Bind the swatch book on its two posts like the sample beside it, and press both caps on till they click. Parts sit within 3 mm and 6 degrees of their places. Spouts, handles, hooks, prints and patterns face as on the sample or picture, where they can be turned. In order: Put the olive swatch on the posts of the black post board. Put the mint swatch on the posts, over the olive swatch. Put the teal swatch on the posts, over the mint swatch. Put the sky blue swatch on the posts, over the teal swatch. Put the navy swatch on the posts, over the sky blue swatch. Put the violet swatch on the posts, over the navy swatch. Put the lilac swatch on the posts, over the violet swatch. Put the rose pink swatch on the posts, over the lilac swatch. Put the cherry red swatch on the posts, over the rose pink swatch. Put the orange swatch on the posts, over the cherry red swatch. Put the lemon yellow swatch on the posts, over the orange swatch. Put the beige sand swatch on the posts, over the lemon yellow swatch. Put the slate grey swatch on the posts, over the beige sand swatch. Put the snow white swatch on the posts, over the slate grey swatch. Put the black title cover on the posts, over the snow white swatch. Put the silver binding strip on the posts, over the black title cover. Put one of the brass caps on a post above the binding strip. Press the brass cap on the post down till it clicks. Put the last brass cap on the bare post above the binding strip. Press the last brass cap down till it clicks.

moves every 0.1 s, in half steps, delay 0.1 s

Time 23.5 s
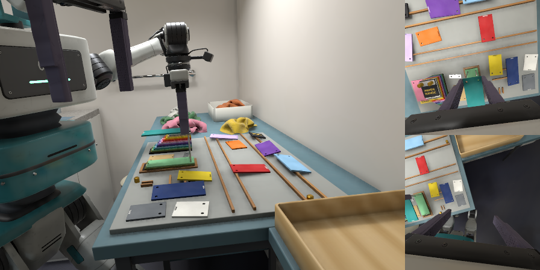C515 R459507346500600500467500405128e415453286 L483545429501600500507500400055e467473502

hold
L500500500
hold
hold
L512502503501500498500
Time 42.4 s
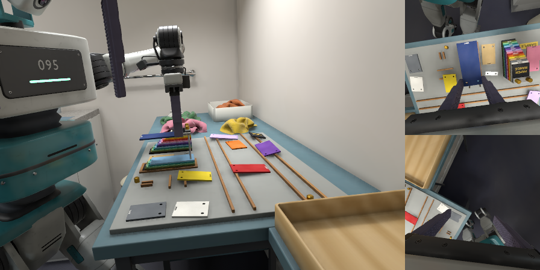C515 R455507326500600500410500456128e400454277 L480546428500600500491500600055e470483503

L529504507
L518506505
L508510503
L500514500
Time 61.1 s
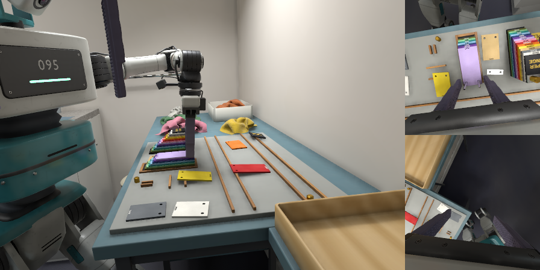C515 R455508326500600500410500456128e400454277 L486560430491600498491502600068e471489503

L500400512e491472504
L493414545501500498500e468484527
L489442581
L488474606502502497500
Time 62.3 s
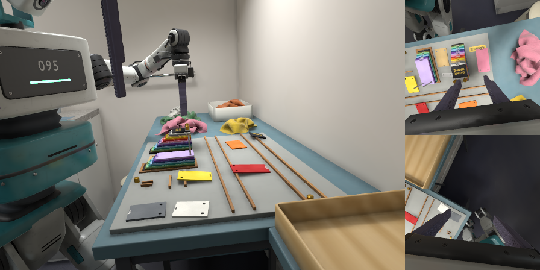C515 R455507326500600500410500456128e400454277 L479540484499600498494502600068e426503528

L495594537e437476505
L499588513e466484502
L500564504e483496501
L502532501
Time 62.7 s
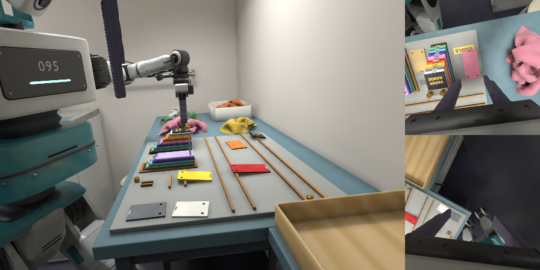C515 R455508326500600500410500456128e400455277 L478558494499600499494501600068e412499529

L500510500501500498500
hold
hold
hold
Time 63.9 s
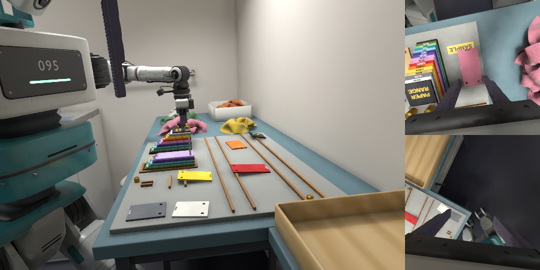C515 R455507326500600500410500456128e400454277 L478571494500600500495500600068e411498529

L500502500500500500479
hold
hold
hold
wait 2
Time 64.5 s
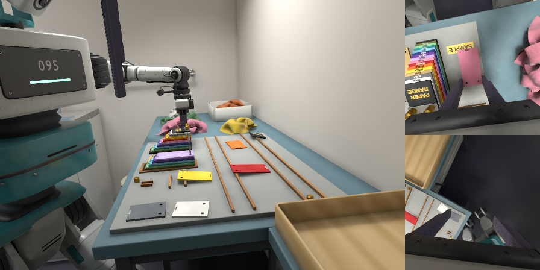C515 R455507326500600500410500456128e400454277 L478571494500600500495500600055e411498529

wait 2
L500476500
L500446500e501508498
L500416500e504508500
L500396496e519504500
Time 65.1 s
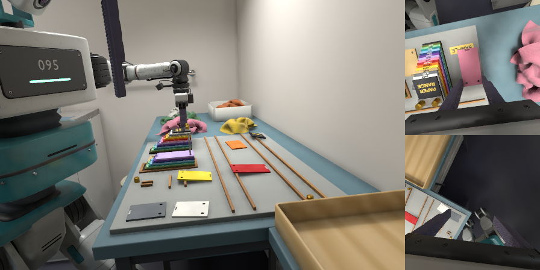C515 R455507326500600500410500456128e400454277 L478562494500600500495500600055e411499529

L501396477e540496500
L501410453
L501450420502498501500
L501488394
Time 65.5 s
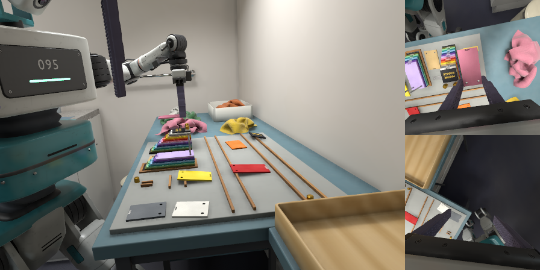C515 R455507326500600500410500456128e400454277 L478542487501600500495500600055e418499529

L500506384499498502500
L500510384
L501512382497498501500
L501512382
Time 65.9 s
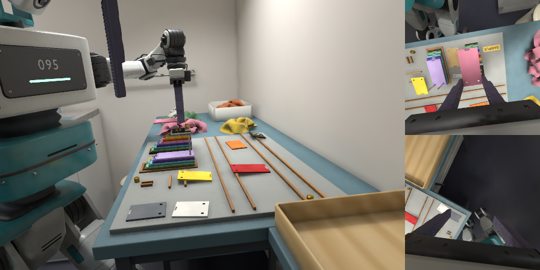C515 R455507326500600500410500456128e400454277 L478543462500600501493499600055e438495525

L500512384
L500512388497498501500
L500510410e577488435
L500506436
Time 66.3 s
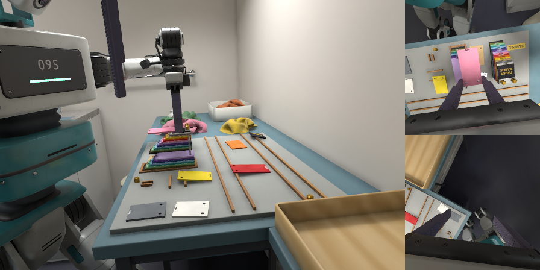C515 R455507326500600500410500456128e400454277 L478545437499600501492499600055e463493511

L500502467
hold
L501500498498500499500
hold
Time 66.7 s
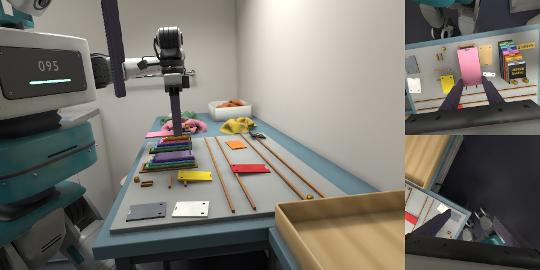C515 R455507326500600500410500456128e400455277 L478546431500600500491500600055e470492504

hold
hold
L514502500
L528504497
L535506494
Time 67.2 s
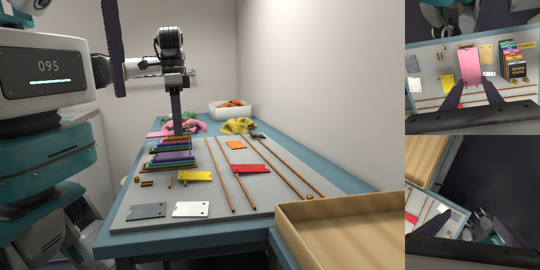C515 R455507326500600500410500456128e400455277 L479546431500600500492500600055e470492504

L533506493
L519506496
L506508499
L500514500
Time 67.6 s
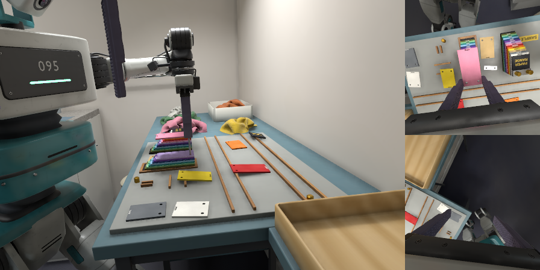C515 R455507326500600500410500456128e400455277 L486547429500600500492500600055e472493502

L499520502
L500532500
L500542500
L500546500
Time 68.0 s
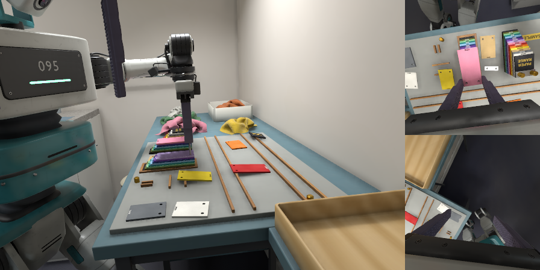C515 R455507326500600500410500456128e400455277 L486552429500600500492500600055e472494503

L500544500
L500530500
L500512500500500500513
L500504500
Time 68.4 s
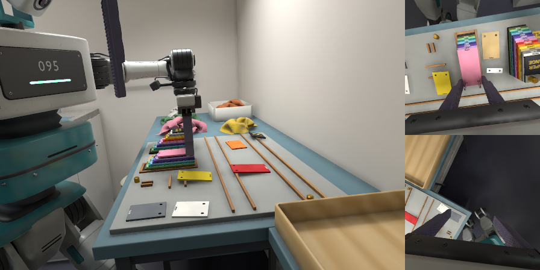C515 R455507326500600500410500456128e400455277 L486561429500600500492500600055e471498503

hold
hold
hold
hold
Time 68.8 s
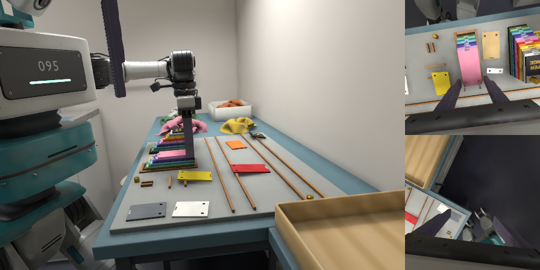C515 R455507326500600500410500456128e400455277 L486561430500600500491500600068e471498503

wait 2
L500476500
L501448498
L507426497
L518418490e515466481
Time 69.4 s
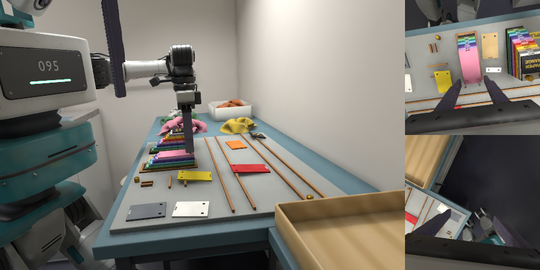C515 R455507326500600500410500456128e400455277 L486556429500600500492500600068e472496503

L545454474500502504500
L570502457498502506500
L581536450498500506500
L581548450498500506500
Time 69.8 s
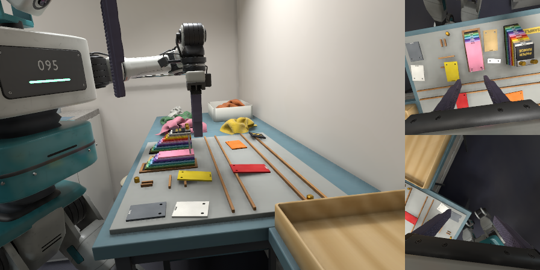C515 R455507326500600500410500456128e400454277 L495546424497600499492501600068e477492496

L579550450498502503500
L575550453498502503500
L561542463498500503500
L544530476
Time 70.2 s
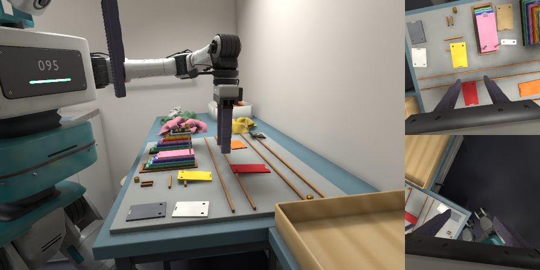C515 R455507326500600500410500456128e400454277 L512556413492600498493501600068e485497481

L522516488
L507506497
hold
hold
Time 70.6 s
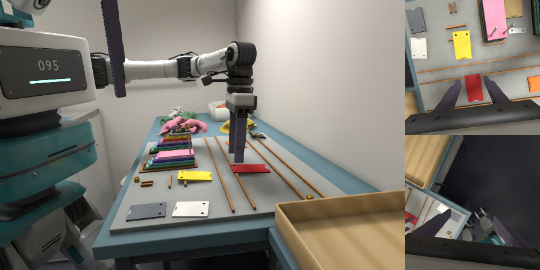C515 R455507326500600500410500456128e400454277 L518560410491600497493502600068e487498476

hold
L500522500502500501500
L498544499504502500500
L499540497e502508494
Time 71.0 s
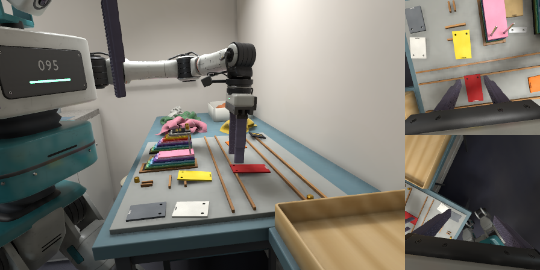C515 R455507326500600500410500456128e400454277 L518562410492600498493501600068e487499476

L500524500500500500500
L500512500
L500508500
L500504500
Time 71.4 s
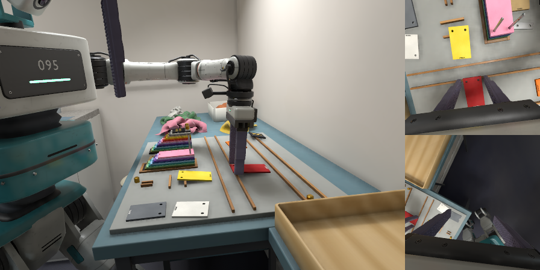C515 R455507326500600500410500456128e400454277 L518568409491600499493500600068e487501476

hold
L500500500500500500478
hold
L500502500
hold
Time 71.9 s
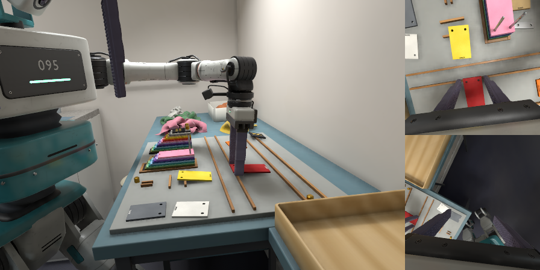C515 R455507326500600500410500456128e400454277 L518569409491600499493500600065e487501475

hold
hold
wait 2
L499474502500496500500
L495446504502486501500
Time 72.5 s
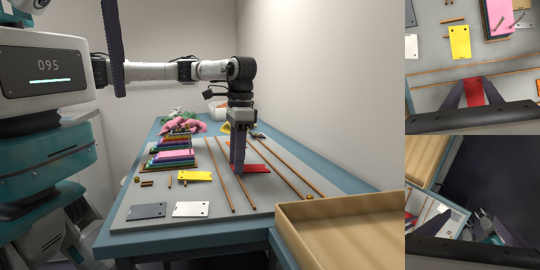C515 R455507326500600500410500456128e400454277 L518568409491600499493500600055e487501475

L486428508503462499500
L474428514506436499500
L468442517506422499500
L468462517507418500500
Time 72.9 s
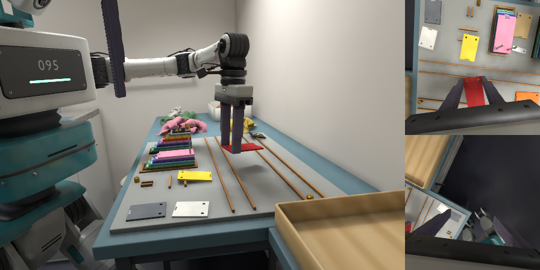C515 R455507326500600500410500456128e400454277 L514553412493600499458498591055e486495479

L468478517507416500500
L467486519506414499500e486488529
L467490519506414499500e485488531
L466490516504414500500e487488525
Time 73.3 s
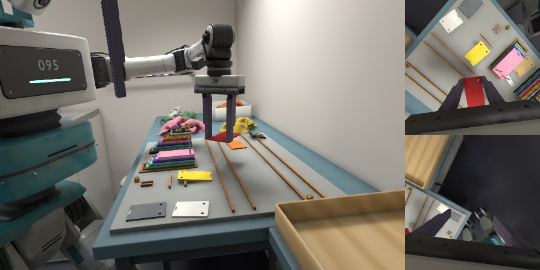C515 R455507326500600500410500456128e400454277 L507548416495600500411496546055e484492485

L468492517504414500500
L468492517504414498500
L467490519504414498500
L467490519503414499500
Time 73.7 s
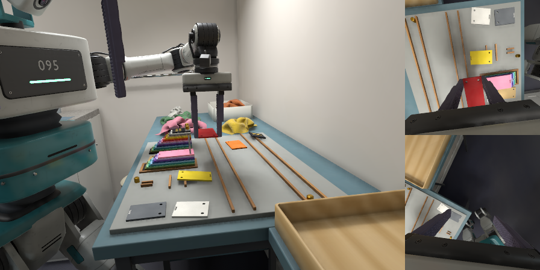C515 R455507326500600500410500456128e400454277 L500547419496600500401496490055e480490490

L468492517503414499500
L468492517503414499500
L467492519503414499500
L467492519503414499500e483486520
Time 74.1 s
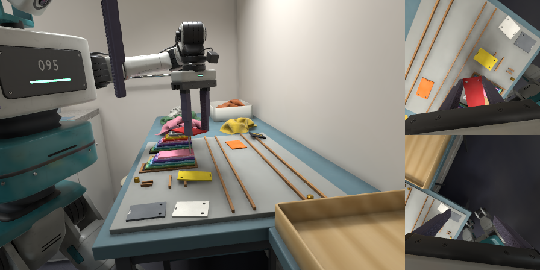C515 R455507326500600500410500456128e400454277 L492544424498600499434498425055e477489496

L468490517503414499500
L468492517501418498500
L474508514501432498500
L482522510500450500500
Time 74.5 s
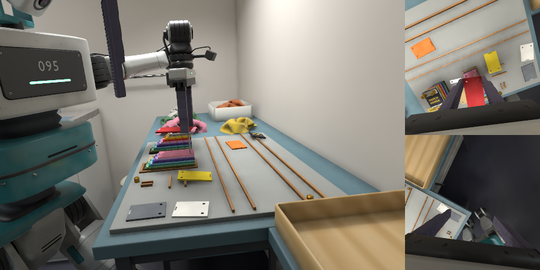C515 R455507326500600500410500456128e400455277 L485543428500600500491500400055e473487501

L490516505500472500500
L496504502
hold
hold
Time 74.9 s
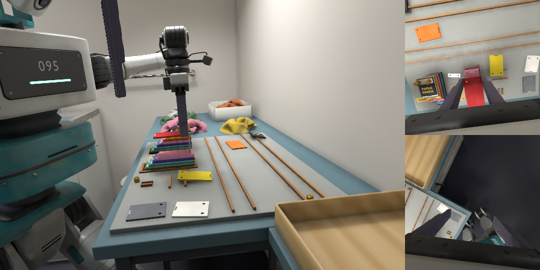C515 R455507326500600500410500456128e400455277 L483546429500600500509500400055e471488503

hold
L511504502501500498500
L521508504502502497500
L517510503502502497500
L504510500
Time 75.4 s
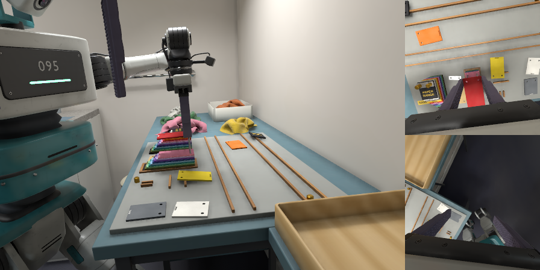C515 R455507326500600500410500456128e400455277 L486547429502600501508501400055e472489502

L500514500
L500520500
L499530502
L500538500
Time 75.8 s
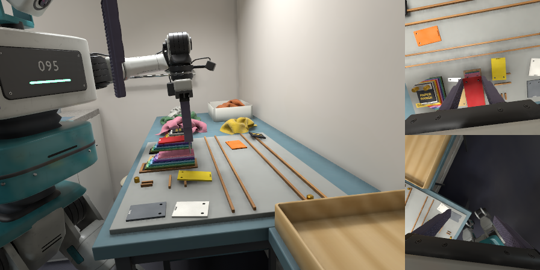C515 R455507326500600500410500456128e400455277 L486550429502600501508501400055e472490502

L500542500
L500540500498500499500
L500526500
L500510500500500500513
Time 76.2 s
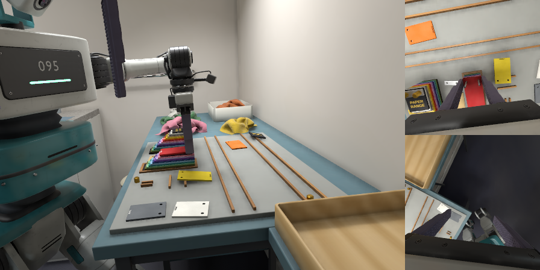C515 R455507326500600500410500456128e400455277 L486560430502600501508500400055e471493503

hold
L500502500
hold
hold
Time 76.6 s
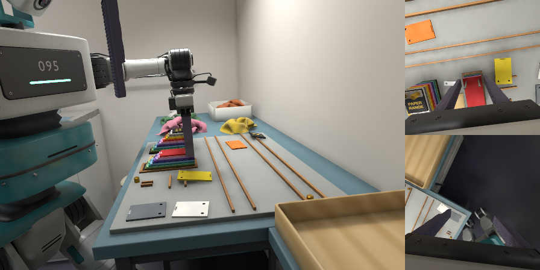C515 R455507326500600500410500456128e400455277 L486560430502600501508501400068e471494503

hold
L500476500e499486502
L500450500e499474497
L503424502500502500497
L508416510500508500497
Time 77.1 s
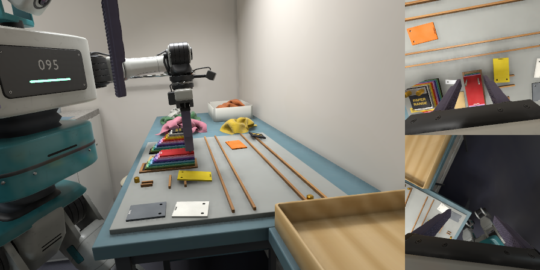C515 R455507326500600500410500456128e400454277 L486555430502600501508500400068e471491503

L531454536502532501500
L555504566502558501500
L566530579501570503500
L566534579502572501500
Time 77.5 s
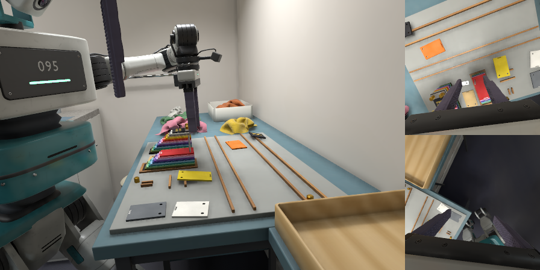C515 R455507326500600500410500456128e400455277 L492545437502600500483501401065e467490507

L567534578503572499500
L567534578502570501500
L566536579500570500500
L566536579501572498500e487504509
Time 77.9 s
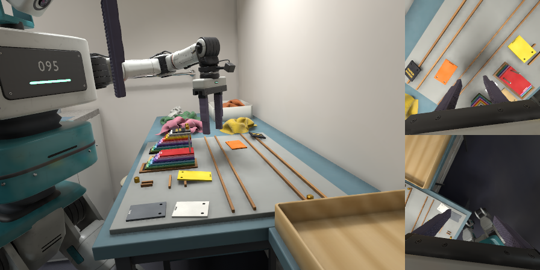C515 R455507326500600500410500456128e400455277 L507552455500600500435500424065e461494513

L563534576501570498500e495502504
L559530571500564500500e501502498
L547526556500552500500
L535516539501538498500
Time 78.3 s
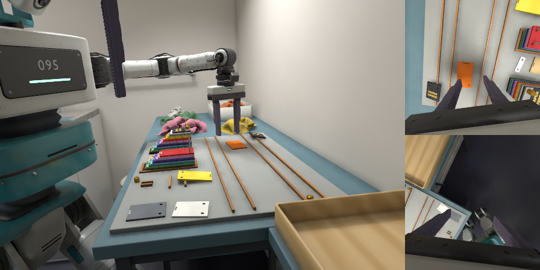C515 R455507326500600500410500456128e400454277 L521560472499600499406499467065e459495514

L518508521501520498500
L507502504501506498500
hold
hold
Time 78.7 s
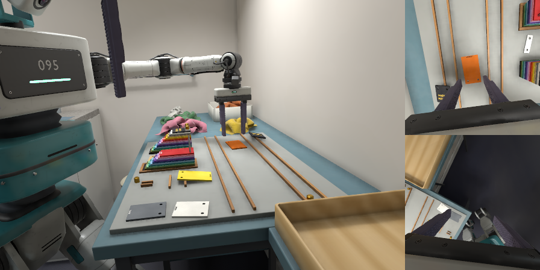C515 R455507326500600500410500456128e400454277 L526562477500600500401499485065e460496514

L500500500
hold
hold
L498524499
L498544499
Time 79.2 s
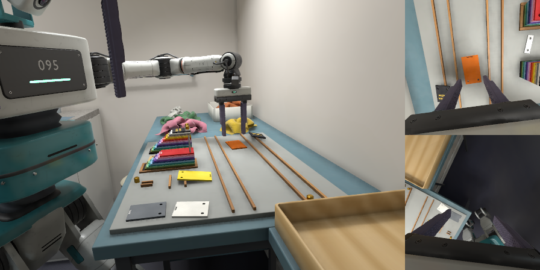C515 R455507326500600500410500456128e400454277 L526563477500600500401500484065e460495514

L497540501
L500524500
L500512500
L500506500
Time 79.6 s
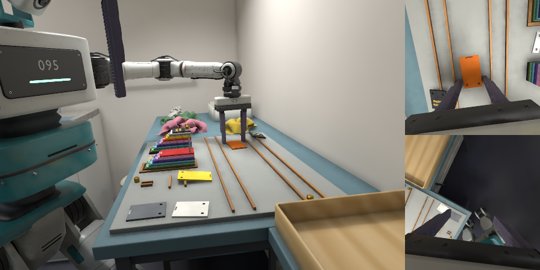C515 R455507326500600500410500456128e400454277 L525570477500600500401500484065e460497514

hold
hold
L500502500500500500482
hold
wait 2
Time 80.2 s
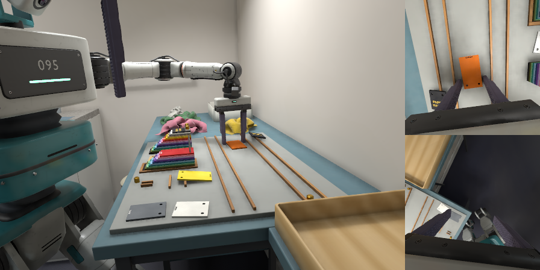C515 R455507326500600500410500456128e400454277 L525571477500600500401500484062e460497514

hold
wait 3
L500478500
L498450499500502500500
L487424487500512500500
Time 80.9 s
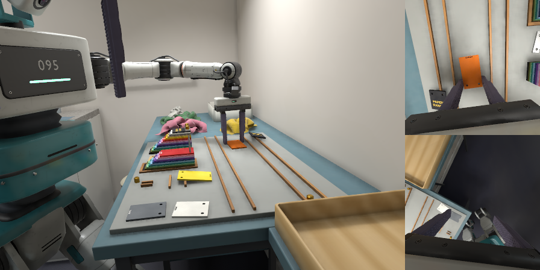C515 R455507326500600500410500456128e400454277 L525569477500600500401500484055e460497514

L472416473500526500500
L451434455500546500500
L432460436502564501500
L424474426501574503500
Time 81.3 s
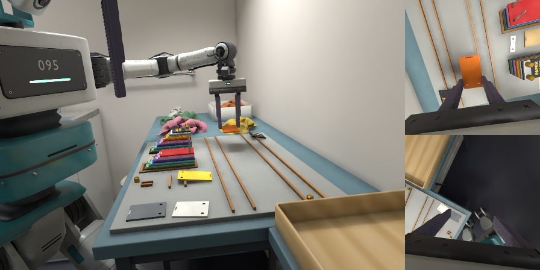C515 R455507326500600500410500456128e400454277 L519553471501600500400501505055e458494515

L421480424499576502500
L419484425499576502500e507490493
L419484425501576503500e514484490
L421482424498576503500e524488480
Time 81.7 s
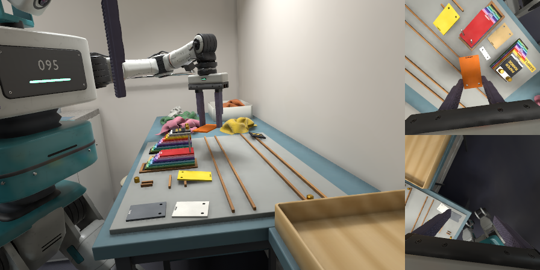C515 R455507326500600500410500456128e400454277 L502548455501600501419501559055e458493515

L421482424498576503500e532488473
L421484424499574502500
L427488428499568502500
L448504448499550502500
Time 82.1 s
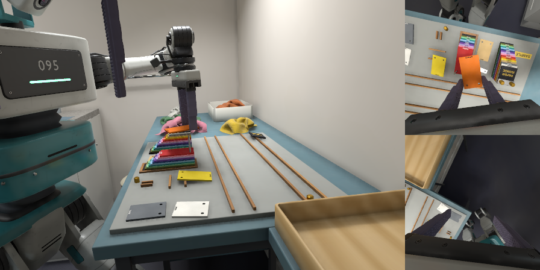C515 R455507326500600500410500456128e400454277 L484544438501600500465500594055e465490509

L470518469499530502500
L485516486499514502500
hold
hold
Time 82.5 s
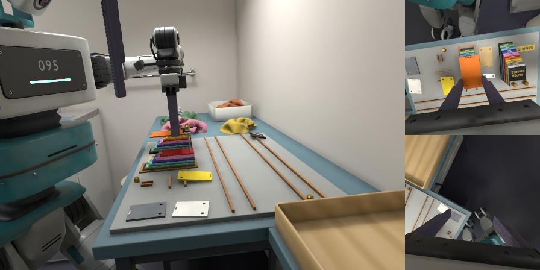C515 R455507326500600500410500456128e400454277 L476546431500600500491500600055e470490504

hold
hold
L515502498
L529504495
L532506494
